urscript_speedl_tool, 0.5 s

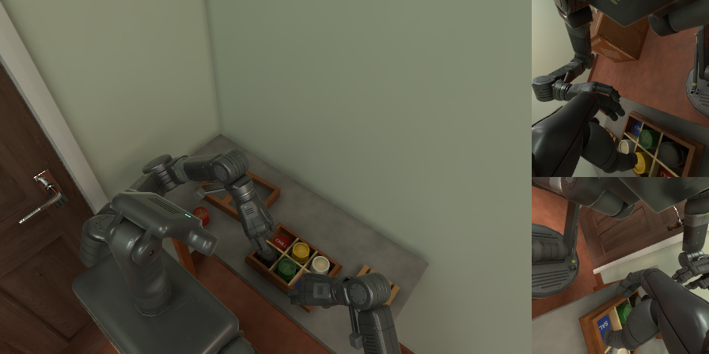R 125 935 369, 3 95 30, -99 0 10, 61, tips 15 8 124, 24 84 125, 6 85 126, -10 40 66, -22 39 60. L -7 858 510, 30 95 9, -28 0 96, 61, tips 15 -8 124, 24 -84 126, 6 -85 126, -10 -41 66, -22 -40 59. Camera 1072, 1 76 64, 100 -1 0

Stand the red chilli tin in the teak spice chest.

speedl(in_tool([0.000, 0.001, 0.000, 0.00, 0.00, 0.00]), a=5) # right
rq_move(91) # right
set_thumb([0.000, 0.000, 0.000]) # right
set_index([0.000, 0.000, 0.000]) # right
set_middle([0.000, 0.000, 0.000]) # right
set_ring([0.000, 0.000, 0.000]) # right
set_little([0.000, 0.000, 0.000]) # right
speedl(in_tool([0.109, 0.040, -0.111, 0.00, 0.00, 0.00]), a=5) # left
rq_move(94) # left
set_thumb([0.000, -0.003, 0.000]) # left
set_index([0.000, 0.000, 0.000]) # left
set_middle([0.000, 0.000, 0.000]) # left
set_ring([0.000, 0.000, 0.000]) # left
set_little([0.001, 0.002, 0.003]) # left
